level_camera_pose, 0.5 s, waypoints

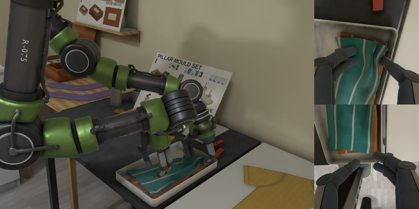R 15 491 714, 1 99 13, 70 8 -71, 24, tips 0 -21 145, 12 20 147, -12 20 146. L 161 549 871, -2 99 16, 71 13 -69, 40, tips 0 29 145, 12 -28 146, -12 -28 146. Base. Camera 1394, 2 39 92, 100 -5 0
R504623428501599513570508429024t500500500i500500500m500500500 L540637468498599516571513431040t500500500i500500500m500500500 B500500500

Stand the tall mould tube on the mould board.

Rt500499500 L541637467498599516571513431045t500502500i500497500m500497500
